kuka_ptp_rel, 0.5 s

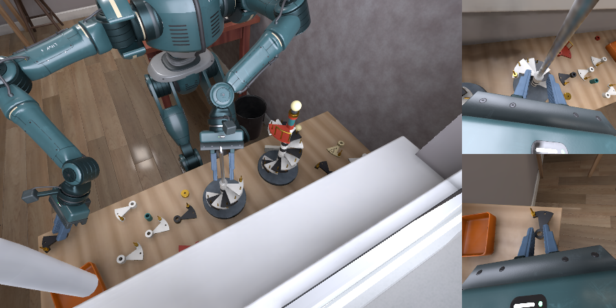R joints 92 80 -116 96 -139 75 110, 427 -609 37, 17 -68 -71, -97 -24 -1, 18. L joints 101 -5 -112 79 -121 48 75, 556 -164 126, 62 -35 -70, -49 -87 1, 32. Torso joints 302. Base. Camera 833 -307 677, -49 29 -82, 53 85 -1

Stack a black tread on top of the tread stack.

R: PTP_REL {A1 4.01, A2 -0.64, A3 4.27, A4 9.95, A5 -0.33, A6 3.29, A7 -9.07}
R: GRIP(0.2)
L: PTP_REL {A1 6.52, A2 10.87, A3 -0.08, A4 23.07, A5 -5.37, A6 10.39, A7 15.97}
SET_torso({t1 5.5})
